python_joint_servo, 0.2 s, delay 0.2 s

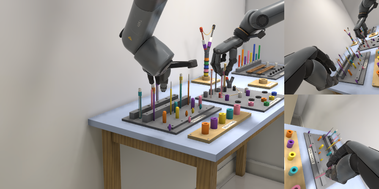R joints -11 65 -29 111 54 -27 -7, 442 -325 161, 4 0 -100, 82 57 4, 5, tips 17 36 123, 24 57 124, 6 57 125, -13 41 60. L joints 49 63 -85 93 -160 -19 -129, 486 87 207, 17 -48 -86, -50 71 -50, 14, tips 17 -32 124, 25 -62 124, 6 -62 125, -14 -63 121. Torso joints 889. Camera -12 1062 491, 48 -83 -28, -87 -50 -1
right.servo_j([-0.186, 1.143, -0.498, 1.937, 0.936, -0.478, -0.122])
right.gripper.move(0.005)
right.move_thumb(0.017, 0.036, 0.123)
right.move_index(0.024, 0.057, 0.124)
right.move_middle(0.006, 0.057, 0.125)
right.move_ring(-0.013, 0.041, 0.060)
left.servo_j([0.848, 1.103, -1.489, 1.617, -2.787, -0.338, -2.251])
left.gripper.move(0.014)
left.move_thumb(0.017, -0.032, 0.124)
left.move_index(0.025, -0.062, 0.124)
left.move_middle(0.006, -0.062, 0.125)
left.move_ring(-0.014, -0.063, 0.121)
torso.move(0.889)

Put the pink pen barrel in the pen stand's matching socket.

right.servo_j([-0.300, 1.294, -0.529, 2.029, 1.070, -0.339, -0.283])
right.gripper.move(0.000)
right.move_thumb(0.016, 0.042, 0.122)
right.move_index(0.024, 0.055, 0.124)
right.move_middle(0.006, 0.055, 0.123)
right.move_ring(-0.013, 0.042, 0.060)
left.servo_j([0.848, 1.103, -1.489, 1.618, -2.787, -0.337, -2.251])
left.move_thumb(0.017, -0.031, 0.123)
left.move_index(0.025, -0.062, 0.125)
left.move_middle(0.006, -0.063, 0.125)
left.move_ring(-0.014, -0.062, 0.121)
